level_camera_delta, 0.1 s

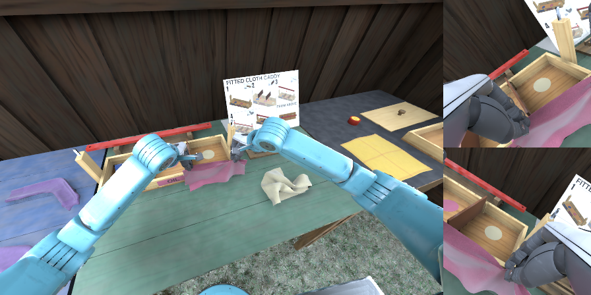R 49 445 387, -20 98 -5, -23 0 97, 0, tips 14 40 125, 22 53 126, 3 51 125. L -115 445 350, 20 98 5, 22 0 -97, 0, tips 13 -39 124, 21 -43 123, 4 -51 125. Base. Head -10 45. Camera 1374, 0 71 70, 100 0 0

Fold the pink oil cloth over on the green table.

R505524481504501501500t502517494i498488495m501495498 L505525480504500501500t504485495i499503498m501504498 E500500
